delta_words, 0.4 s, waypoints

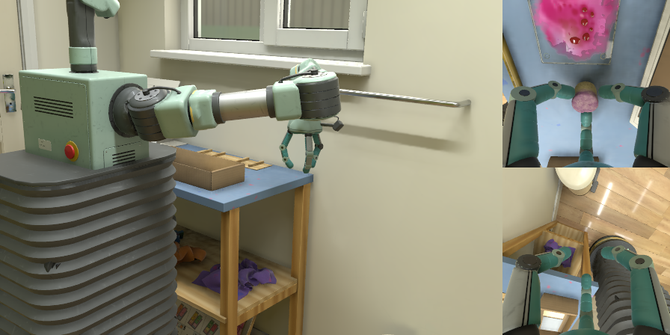R 149 359 1382, 0 100 -1, -77 -1 -64, 52, tips 0 -35 147, 30 17 147, -29 17 147. L -494 461 1989, 0 100 0, 18 0 98, 38, tips 0 28 133, 23 -13 133, -23 -13 133. Base. Camera 483, 1 26 97, 100 -2 0

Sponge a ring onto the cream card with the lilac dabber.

R right 0 close 1t500500500i500500500m500500500 L down 3 tipaway 0 close 10t500496499i497502499m504502499
